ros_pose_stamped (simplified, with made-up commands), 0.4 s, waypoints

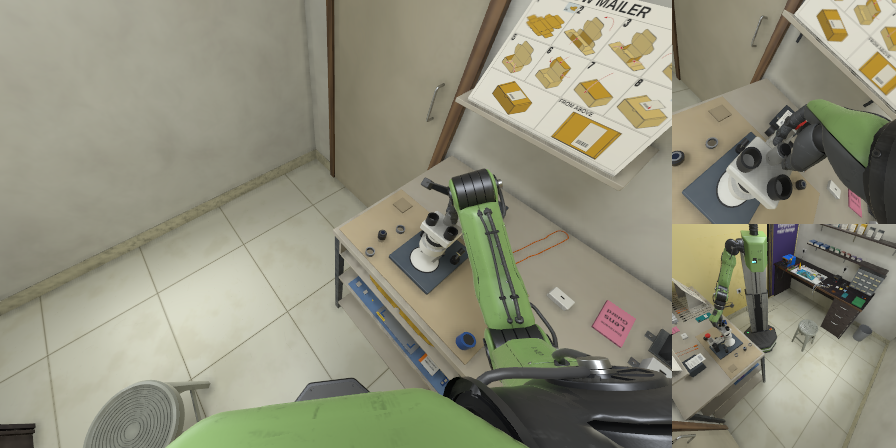R 515 -355 259, 1 -1 -100, 72 -70 1, 2, tips 2 35 124, 28 59 125, 6 45 70, -10 41 62. Base. Camera 122 -8 822, 57 -6 -82, -11 -99 0
pose: {position: {x: 0.5153, y: -0.3554, z: 0.2591}, orientation: {x: 0.921, y: 0.389, z: 0.000, w: 0.005}}
gripper: {position: 0.0018}
thumb: {thumb_x: 0.0015, thumb_y: 0.0350, thumb_z: 0.1241}
index: {index_x: 0.0278, index_y: 0.0588, index_z: 0.1252}
middle: {middle_x: 0.0063, middle_y: 0.0448, middle_z: 0.0695}
ring: {ring_x: -0.0100, ring_y: 0.0413, ring_z: 0.0620}
base: {forward: 0.0000, left: 0.0000, turn_left: 0.000}

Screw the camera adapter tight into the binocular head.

pose: {position: {x: 0.5152, y: -0.3553, z: 0.2594}, orientation: {x: 0.921, y: 0.389, z: 0.000, w: 0.006}}
gripper: {position: 0.0000}
thumb: {thumb_x: 0.0139, thumb_y: 0.0415, thumb_z: 0.1222}
index: {index_x: 0.0209, index_y: 0.0507, index_z: 0.1214}
middle: {middle_x: 0.0063, middle_y: 0.0448, middle_z: 0.0687}
ring: {ring_x: -0.0100, ring_y: 0.0412, ring_z: 0.0621}
